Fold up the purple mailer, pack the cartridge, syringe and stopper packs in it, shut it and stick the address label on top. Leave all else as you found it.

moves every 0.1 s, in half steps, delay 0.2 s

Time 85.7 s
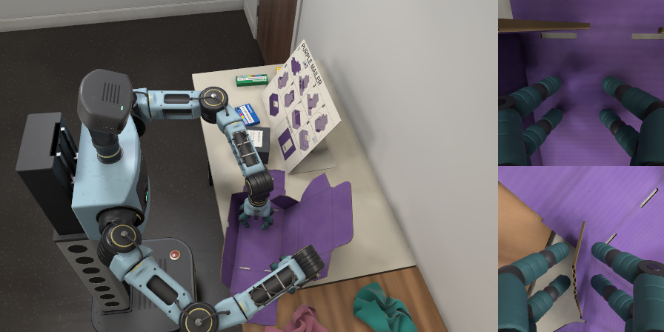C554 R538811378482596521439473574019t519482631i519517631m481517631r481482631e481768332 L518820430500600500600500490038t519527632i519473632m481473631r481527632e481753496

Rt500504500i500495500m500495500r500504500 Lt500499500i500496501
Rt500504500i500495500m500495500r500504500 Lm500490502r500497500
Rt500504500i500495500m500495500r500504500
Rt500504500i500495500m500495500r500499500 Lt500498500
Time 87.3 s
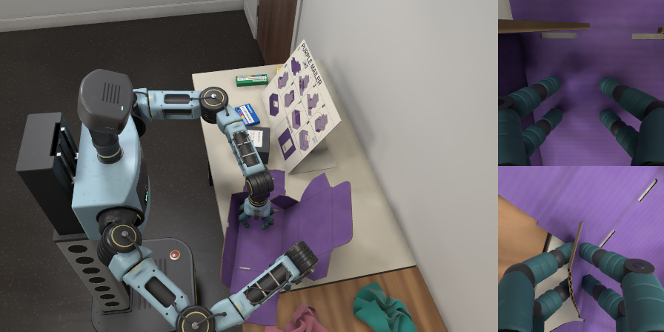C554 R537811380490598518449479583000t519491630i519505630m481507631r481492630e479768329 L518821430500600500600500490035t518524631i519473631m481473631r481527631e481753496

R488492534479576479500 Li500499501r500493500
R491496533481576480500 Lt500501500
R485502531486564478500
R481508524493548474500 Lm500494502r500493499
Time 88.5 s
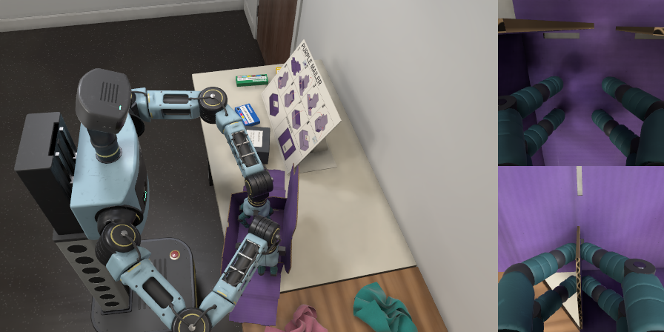C554 R527815388512599499512500599000t519491630i519505630m481506630r481492629e477769327 L517821430500600500600500490035t519527631i519476631m481475631r481519630e481753496

Ri500485492 Lt500499500r500506500
Li500496501m500491502r500505500
Lt500498500r500505500
hold
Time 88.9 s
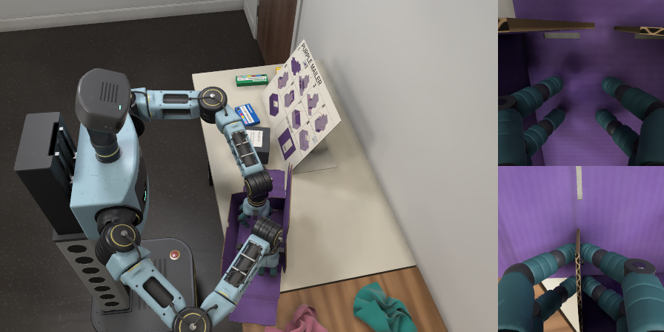C554 R527815388509600499513499599000t519491630i519505630m481506629r481492629e477770328 L517821430500600500600500490035t519527631i519476631m481476631r481524631e481753496

L500520500t500500501i500493502m500488502r500505501
L499512502t500501501i500492502m500487502
L499496502r500504501
L497474501i500491501m500487501r500504500
L500452500500496500500t500501500m500490501r500501500
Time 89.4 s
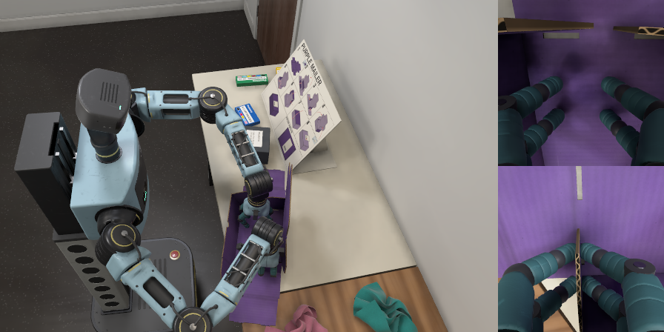C554 R527815388509600500513499599000t519491630i519505630m481506629r481492629e477770328 L517821430500600500600500490035t519527631i519475631m481475631r481528631e481753496

L501432498500490500500t500500499i500500499m500501499r500498499e498464504
L501432498500476500500i500504499m500507499e497458501
L501436498500456500500m500509499r500497500
L501442498500436500500
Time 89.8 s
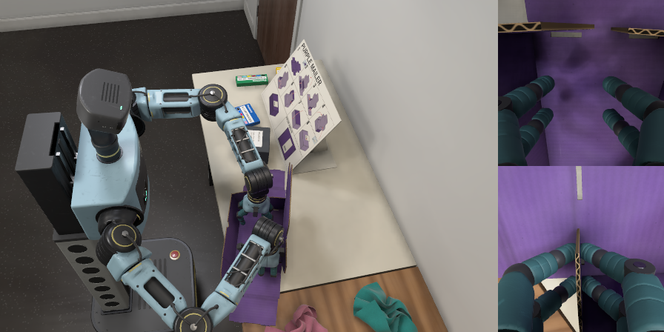C554 R527815388509600500513499599000t519491630i519505630m481506629r481492629e477770328 L517814431500600500600500492045t519528632i519467632m481463632r481531631e481750497

L503444499500422500500
L503450504500416500500
L505458512500414500500
L509470522500412500500e496478513
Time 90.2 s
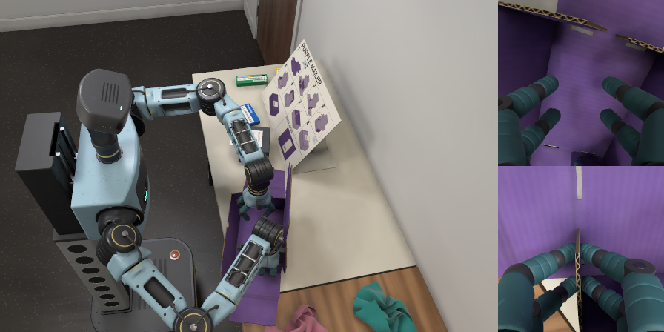C554 R527815388509600500513499599000t519491630i519505630m481506629r481492629e477770328 L517804430501600500597499523040t519528631i519471631m481471631r481528631e481744497

L513484533500412500500e494480522
L517494542500412500500
L519498547499412502500
L521500548499414502500
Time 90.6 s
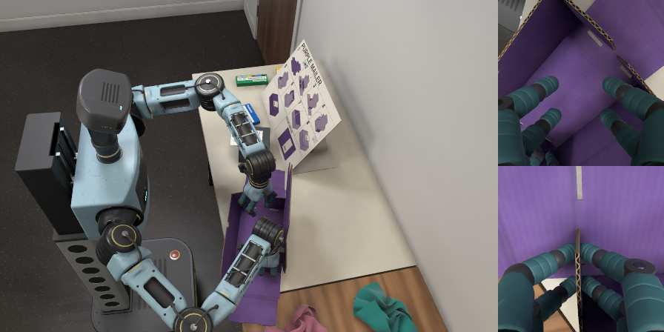C554 R527815388509600500513499599000t519491630i519505630m481506629r481492629e477770328 L518798433501600500575499567040t519528631i519471631m481472631r481528631e480741499

L519502547500416500500
L516502541500428500500e495492524
L514502531500446500500
L508500520500466500500
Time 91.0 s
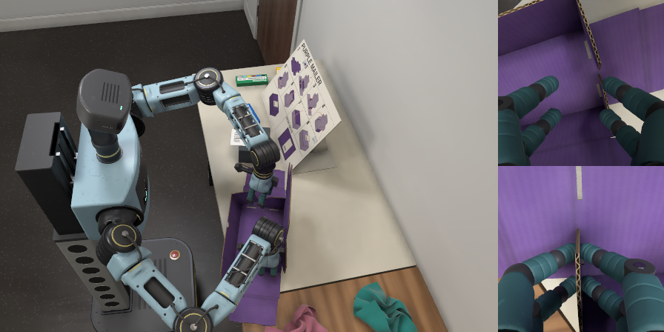C554 R527815388509600500513499599000t519491630i519505630m481506629r481492629e477770328 L521798441500600500534500594040t519528631i519471631m481472631r481528631e479740504

hold
hold
L502502501502498501500
hold
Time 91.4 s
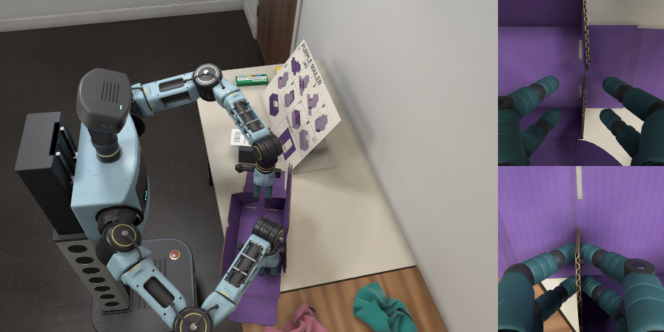C554 R527815388509600499513499599000t519491630i519505630m481506629r481492629e477770328 L523798445501600500509500600040t519528631i519471631m481472631r481528631e478739507

L501502498
L501502498t500496500i500506500m500505500r500495500
L500510500500502500500t500492498i500513497m500513497r500487497
L501520503500504500500t500496500i500505500m500505500r500496500
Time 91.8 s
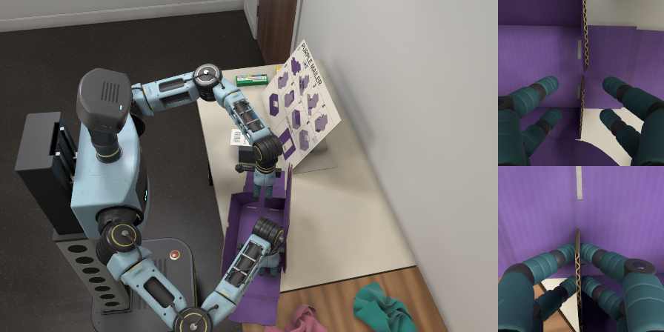C554 R527815388509600499513499599000t519491630i519505630m481506629r481492629e477770328 L523798446500600501509499600040t519528631i519471631m481472631r481528631e478739507

L501540503499506502500t500490497i500516495m500516495r500484495
L501556503499506502500t500501501i500497501m500497501r500503501
L501564503
L501562503
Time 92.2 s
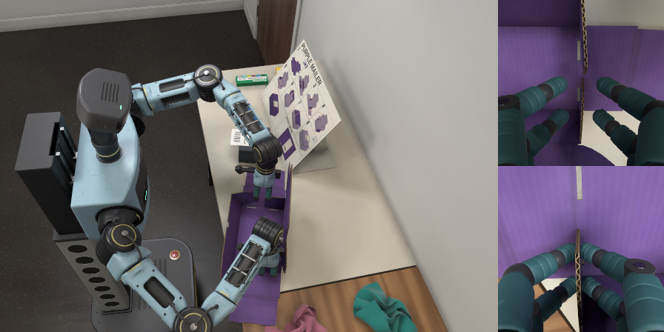C554 R527815388509600500513499599000t519491630i519505630m481506629r481492629e477770328 L523800446500600501510499599024t519521630i519481630m481481630r481519630e478740507

L500550500i500496501m500496501
L500534500
hold
hold
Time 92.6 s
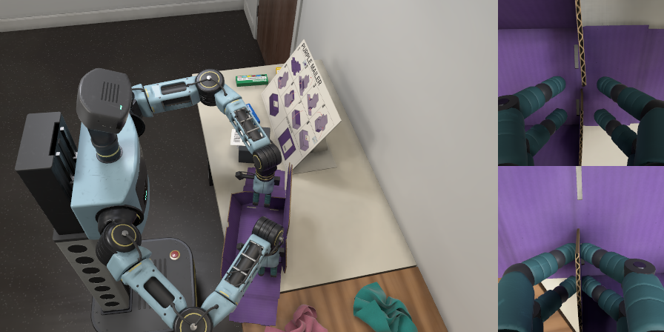C554 R527815388509600499513499599000t519491630i519505630m481506629r481492629e477770328 L523811446499600500512500599029t519523631i519477631m481477631r481522631e479746507

hold
hold
Lt500495500i500505500m500505500r500495500
hold
Lt500495500i500505500m500505500r500495500
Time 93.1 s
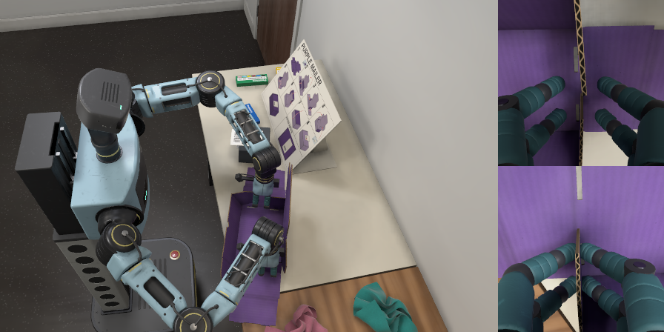C554 R527815388509600499513499599000t519491630i519505630m481506629r481492629e477770328 L522812446500600500512500599029t519523631i519477631m481477631r481523631e479746508

Lt500495500i500505500m500505500r500495500
Lt500495500i500505500m500505500r500495500
Lt500495500i500505500m500505500r500495500
Lt500495500i500505500m500505500r500495500
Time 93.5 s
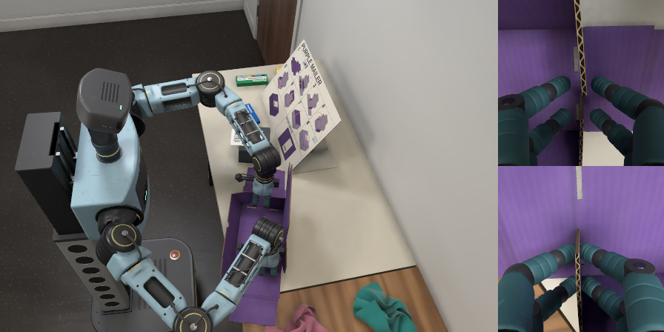C554 R527815388509600499513499599000t519491630i519505630m481506629r481492629e477770328 L522812446500600500512500599017t519516631i519483631m481483631r481517631e479746508

Lt500495500i500505500m500505500r500495500
Lt500495500i500505500m500505500r500495500
Lt500495500i500505500m500505500r500495500
Lt500495500i500505500m500505500r500495500
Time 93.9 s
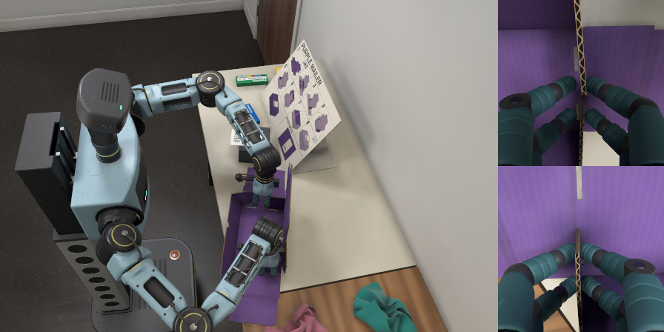C554 R527815388509600499513499599000t519491630i519505630m481506629r481492629e477770328 L523812446500600500512500599005t519510631i519489631m481489631r481511631e479746508

Lt500500499i500501500m500505500r500499500
L501502498t500496498i500507497m500506497r500493497
Lt500492496i500514493m500512494r500487493
Lt500488494i500518490m500516490r500482490
Li500517491
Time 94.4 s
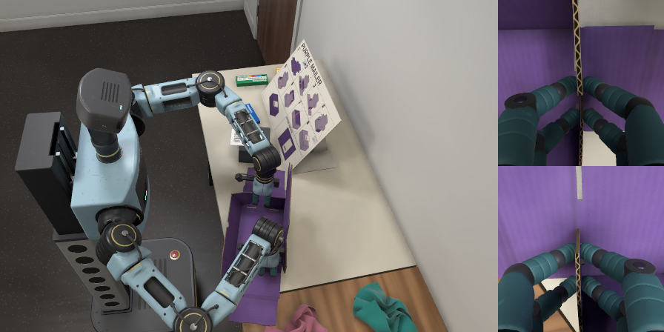C554 R527815388509600499513499599000t519491630i519505630m481506629r481492629e477770328 L523812446500600500512500599000t519508631i519491632m481493632r481509632e479746508

Lm500515492
Lt500490495
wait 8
L502504496
L503506495
R501522498500500504500 L504512491
L507520490
L509526486500498500500e503506486
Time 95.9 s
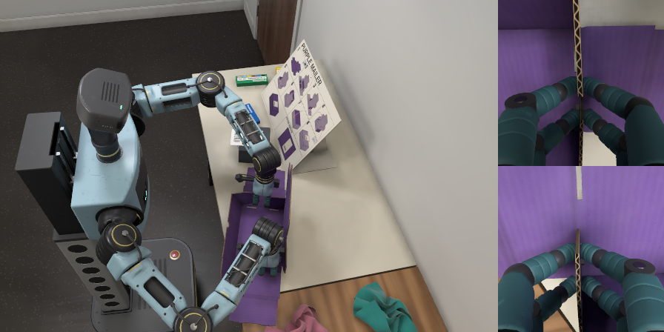C554 R527815388509600499513499599000t519491630i519505630m481506629r481492629e477770328 L523813446500600500512500599000t519506630i519493631m481494630r481507631e479747507

L510534485
L510538485500498500500
L508540484
L505542485
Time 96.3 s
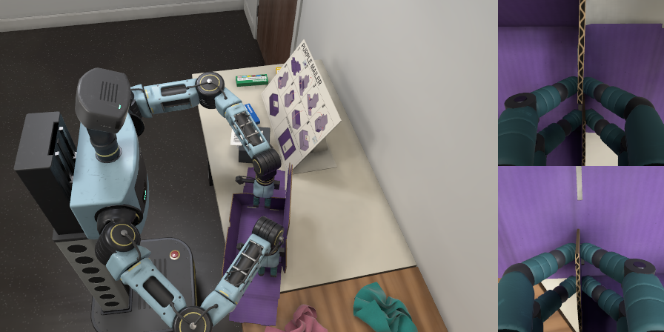C554 R527815388509600499513500599000t518491630i519505630m481505629r481492629e477770328 L523814445500600500511500599000t518506630i519493630m481496629r481510631e480747506

L503542486
L501540485
L500538487
L498534490499500502500
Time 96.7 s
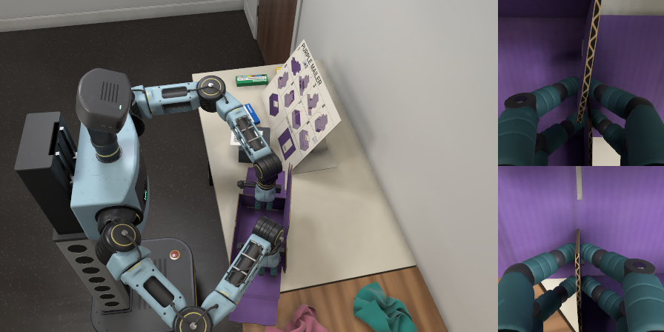C554 R527815388508600499513500599000t518491630i519505630m481505629r481492629e477770328 L525818444501600501510499600000t518506630i519493630m481500627r481514631e480749503

hold
L496526494
hold
hold
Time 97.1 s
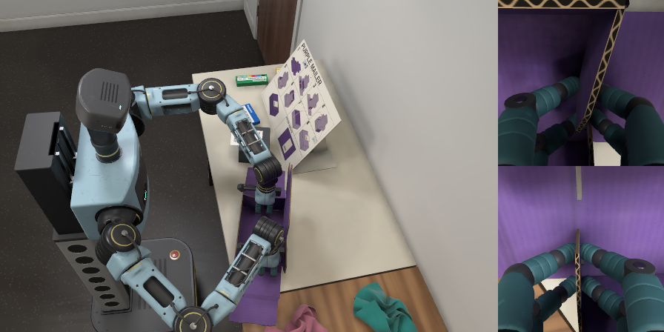C554 R527815388508600499513500599000t518491630i519505630m481505629r481492629e477770328 L525820443502600500509499600000t518506630i519493630m481500627r481514631e481750502

R501516498499500506500t500505498i500493497m500493497r500507497
R501510498500500509500t500499500i500499500m500499500r500499500
R501502498501500512500t500498500i500502500m500502500r500498500
R498494499503496512500t500496500i500504500m500504500r500496500
R491490509506484510500t500489500i500515500m500513500r500489500
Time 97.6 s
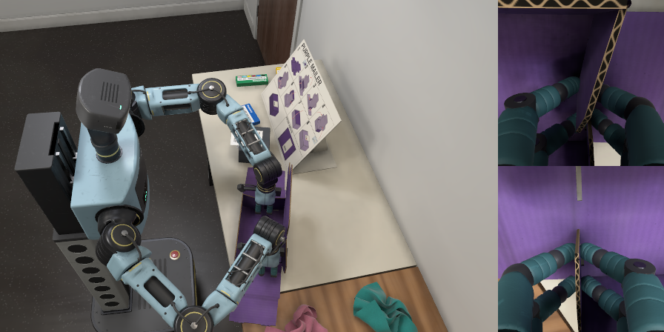C554 R527816388506600499512500599000t518490630i519505630m481506629r481491629e478770329 L525820443502600501509499600000t518506630i519493630m481500627r481514631e481750503

R483490521509468504500t500476500i500529500m500528500r500474501
R473496532513450500500t500468501i500536501m500536501r500466502
R469502536514440498500t500465501i500538501m500539501r500462502
R467504526513434495500i500527500r500474500
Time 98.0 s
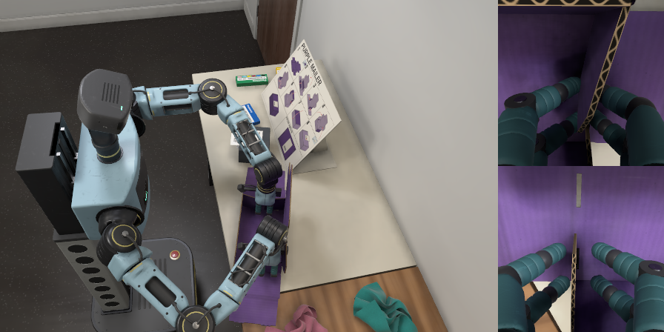C554 R526814390502600503502497600034t518473630i519523631m481523630r481476630e478770329 L525820442501600500510499600000t518507630i519494630m481499627r481513631e481750503

R468504507511430496500
R468502469505430498500r500494499
R470500434499428497500
R470496410495428497500
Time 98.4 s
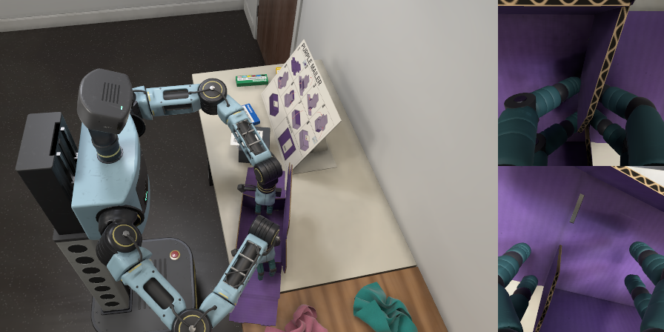C554 R520815394501599510465491593094t518445631i519554631m481555631r481445631e476770327 L525820442501600500510499600000t518507630i519494630m481499627r481513631e481750503

R470496401493426496500
R474500403492424498500
R476504408490418497500
R478508418490412497500
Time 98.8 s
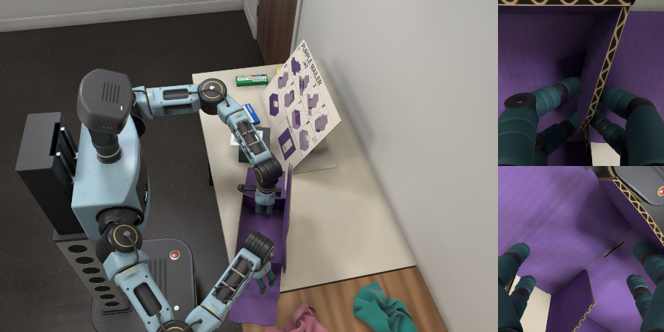C554 R515814380500600508430494571095t518444631i519556631m481556631r481444631e468767319 L525820442501600500510500600000t518507630i519494630m481499627r481512631e481750503

R478510427491412496500i500501500
R469512445491422496500
R459512466493440496500
R458510500494464499500
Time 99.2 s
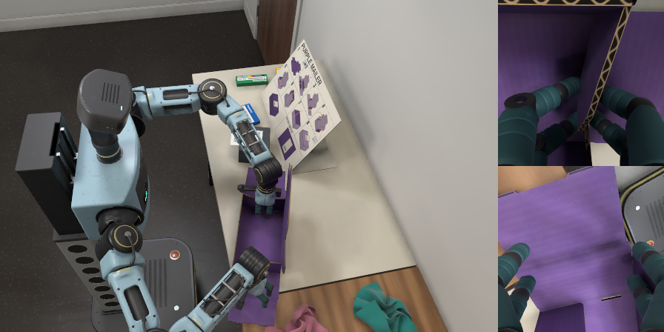C554 R512815366499600503405498530096t518444631i519556631m481556631r481444631e458762312 L525820442501600500510500600000t518507630i519494630m481499627r481512631e481750502

R469508527497482501500
R492506543
R515504547e541520520
R538502536e549518526
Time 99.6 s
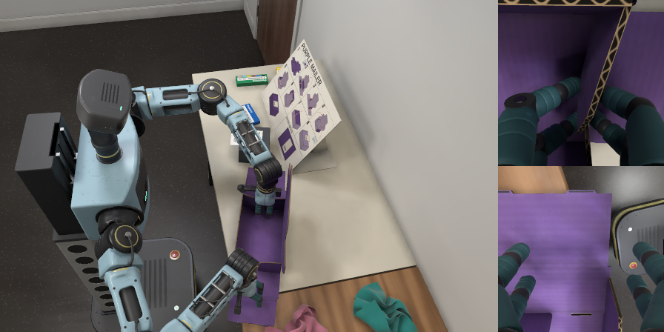C554 R506817366500600500400500510096t518444631i519557631m481556631r481444631e453760310 L525820442501600500510499600000t518507630i519494630m481499627r481512631e481750502

R557502525e550518529
R565502516
R564502515
R547500523
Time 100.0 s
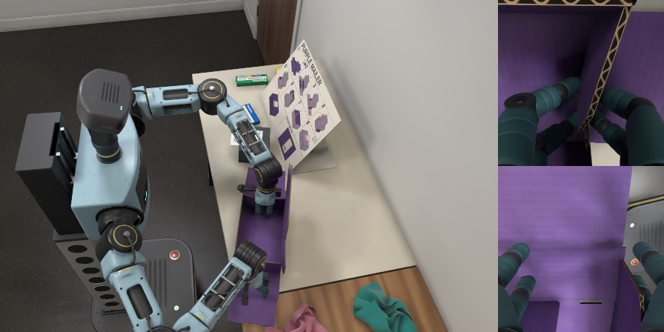C554 R512817372499600500400499509096t518444631i519557631m481556631r481444631e461763314 L525820442501600500510499600000t518507630i519494630m481499627r481512631e481750502

R526500533
R509500545
R498500555
R499500562m500499501
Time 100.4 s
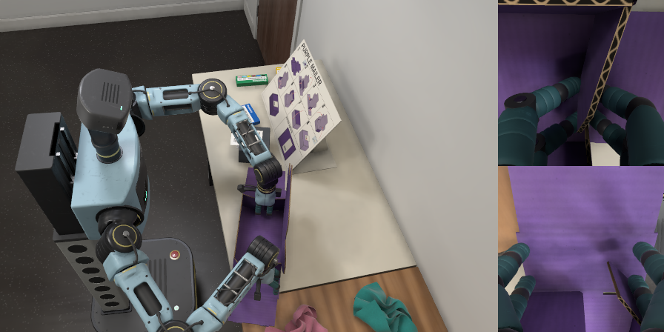C554 R519817375499600500400499509096t518444631i519557631m481557631r481444631e468766319 L525820442501600501510499600000t518507630i519494630m481499627r481512631e481750502

R502500565
R504502569 L498524499
R506502574
R507502572m500499500
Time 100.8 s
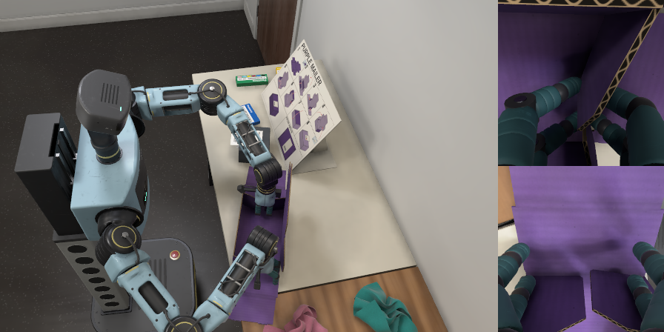C554 R519817383499600501400499509096t518444631i519557631m481557631r481444631e472768323 L525820442501600501510499599000t518508630i519494629m481499628r481513631e481750502

R505502567
R503502544
R501500516
R498498490m500502499r500498499
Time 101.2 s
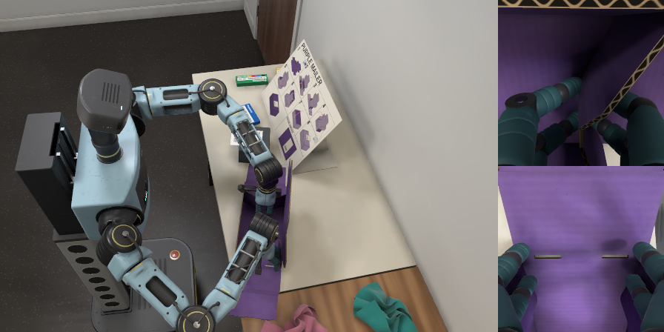C554 R520817394499600501400499509096t518444631i519557631m481555632r481445631e478771329 L525821443501600501510499600000t518509630i519494629m481498628r481512631e481750502

R497496470
R494492444r500498499
R492490425500502500500
R492488416500510500500r500498500
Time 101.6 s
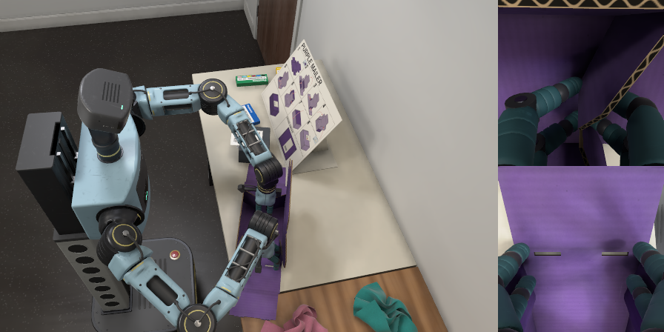C554 R519817393500600500400500509096t518444631i519557631m481556631r481444631e478771330 L525821443501600501510499600000t518509630i519494629m481498628r481512631e481750502

R493488419500522500500r500499500
R494486430501546503500r500500501
R495484442503568504500r500501500
R497484452505586504500
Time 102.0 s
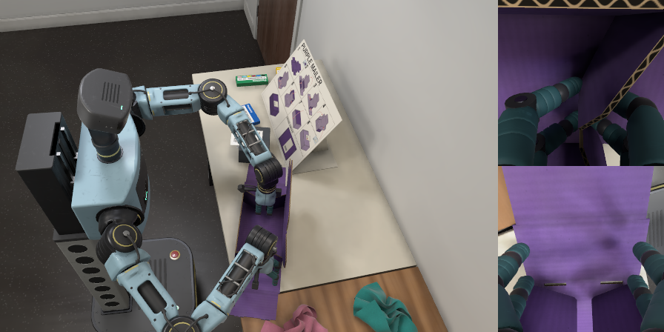C554 R518815380500600501401500516096t518444631i519557631m481557631r481442631e471768322 L525821443501600501510499600000t518509630i519494629m481498628r481512631e481750502

R497486456505592504500r500501500
R496486458505596504500
R496484458505596504500
R496484458505596504500
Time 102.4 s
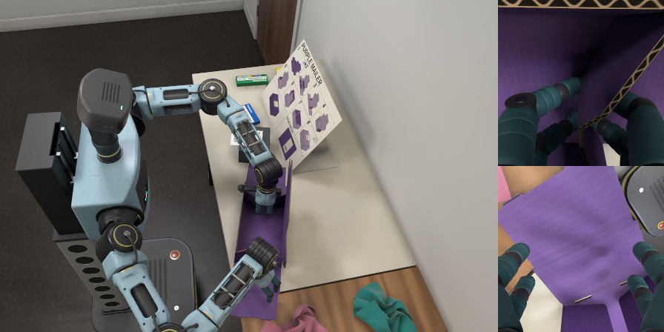C554 R517812372499600503420497559096t518444631i519557631m481557631r481443631e465765317 L525821443501600501510499600000t518509630i519494629m481498628r481512631e481750502

R496482458505594504500
R497480461505594504500
R498476463505592504500
R497480470503578504500
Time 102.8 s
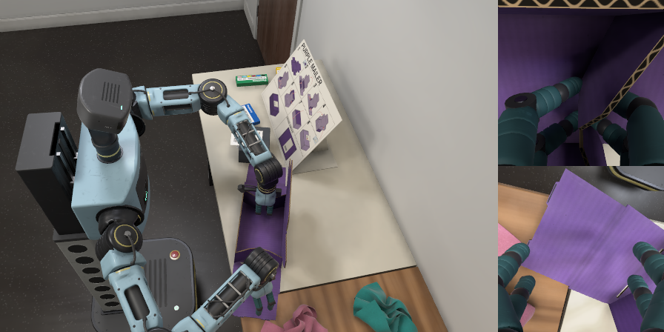C554 R517809365499600507462494592096t518444631i519557631m481557631r481444631e460762313 L525821443501600501510499600000t518509630i519494629m481498628r481512631e481750502

R498484477503560504500
R498492486501536503500
R499496493
hold
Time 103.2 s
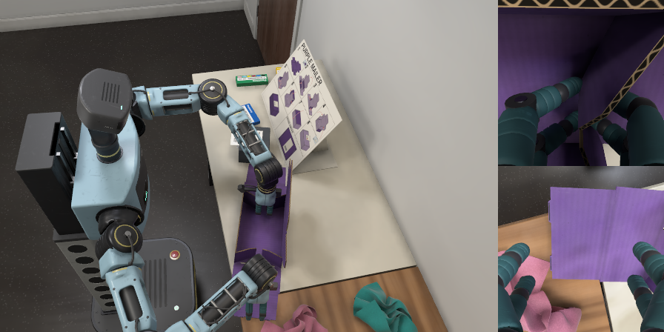C554 R516806360501600509505491600096t518444631i519557631m481557631r481444631e455759310 L525821443501600501510499600000t518509630i519494629m481498628r481512631e481750502

hold
R500500500500500500500
hold
Rt500499500
Rt500497500i500503500m500503500r500497500
Rt500493500i500506500m500506500r500494500
Rt500492500i500508500m500508500r500492500
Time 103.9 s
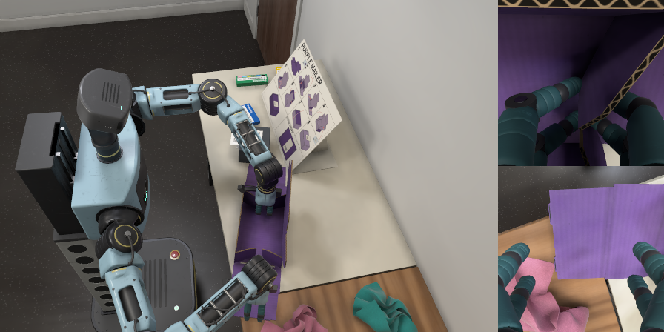C554 R516805360501600508509491599097t518443631i519557631m481557631r481443631e455759310 L525821443501600501510499600000t518509630i519494629m481498628r481512631e481750502

Rt500493500i500507500m500507500r500493500
hold
hold
hold
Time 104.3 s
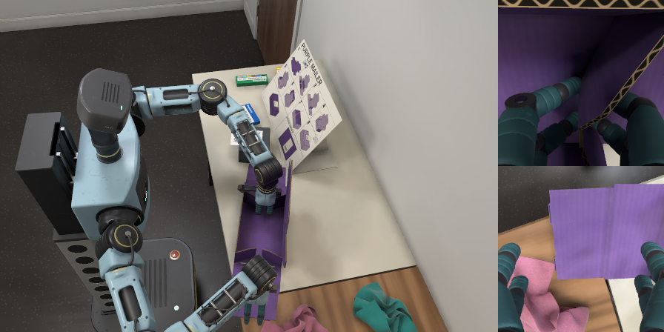C554 R516805360501600508509491599112t518434631i519565631m481565631r481435631e455759310 L525821443501600501510499600000t518509630i519494629m481498628r481512631e481750502

hold
R500504500t500512500i500488500m500487500r500513500
R501506498
R501510498t500511499i500489500m500488500r500512500
R500514496t500510500i500490500m500489500r500511500
R500516496t500511499i500489500m500488497r500511498
R498518495t500512494i500489497m500488493r500511494
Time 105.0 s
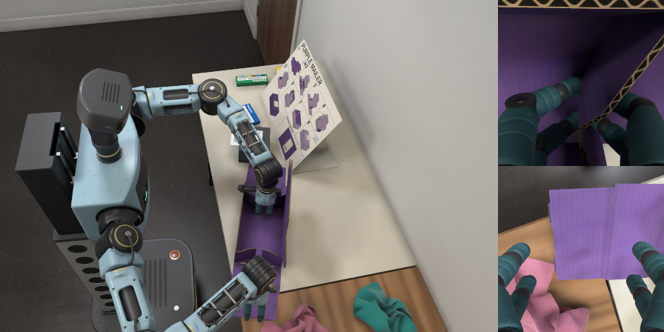C554 R516806360501600508509491599093t518445631i519555631m481554631r481446631e455759310 L525821442501600501510499600000t518509630i519494629m481498628r481512631e481750502

R501518494t500511488i500489491m500486487r500512488
R501518494t500516483i500486485m500484484r500516483
R501518494t500512488i500486486m500489489r500512488
R498518495t500504499i500490498m500492498r500509498
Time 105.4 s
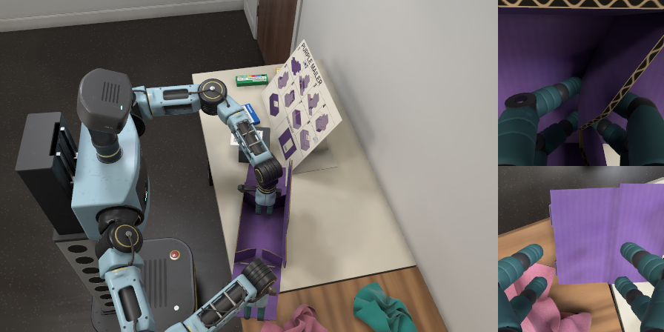C554 R516809359501600509509491599067t518460626i519543629m481540626r481459627e454759310 L525821442501600501510499600000t518509630i519494629m481498628r481512631e481750502

R498518495t500502497i500497496m500497496r500503496
R498518495t500502498i500499498m500497498r500503498
R501518494t500512493i500485492m500485492r500515492
R501518494t500500499i500499496m500501499r500499499
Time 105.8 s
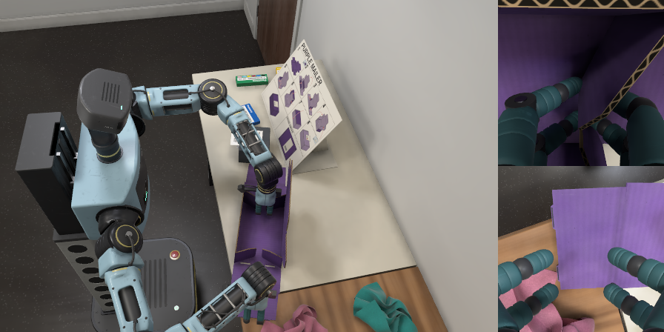C554 R516812358501600508509492599045t518469617i519530619m481529616r481471617e453759310 L525821442501600501510499600000t518509630i519494629m481498628r481512631e481750502

R500520496t500506497i500491496m500491495r500509495
R500520496t500495500i500505498m500507500r500493500
R500520496t500497500
R501518494
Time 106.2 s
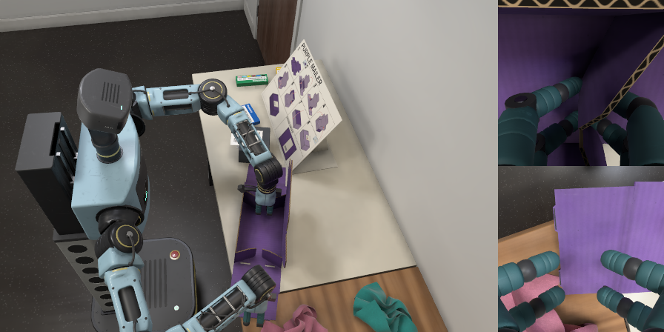C554 R516815357501600509509491599031t518476612i519523613m481521611r481478612e453759309 L525821442501600501510499600000t518509630i519494629m481498628r481512631e481750502

R498518495m500504501
R498518495
R500518496
R500518496
